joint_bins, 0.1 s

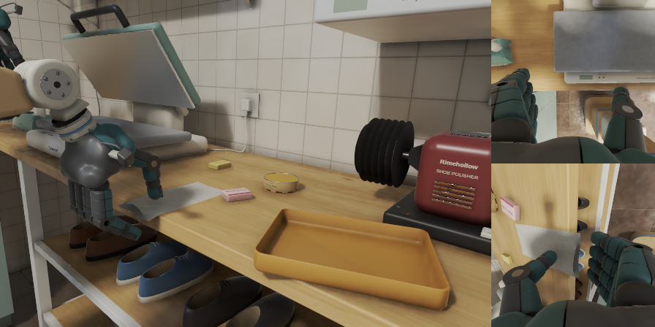R joints -18 19 116 -163 67 4, 403 -344 871, 52 0 -86, -86 0 -52, 65, tips 0 -47 180, 43 44 183, 14 44 183, -14 44 183, -43 44 183. L joints 2 76 129 65 -81 129, 440 408 1134, 41 0 -91, 0 -100 0, 156, tips 0 97 180, 43 -93 183, 14 -93 183, -14 -93 183, -43 -93 183. Torso joints 667. Camera 68 -901 1115, 74 63 -24, 65 -76 3

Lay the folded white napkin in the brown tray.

130 128 127 128 128 128 106 128 128 128 128 128 128 128 128 128 128 128 128 128 128 128 128 128 128 128 128 128 255 128 128 128 128 128 128 128 128 128 128 128 128 128 128 128 128
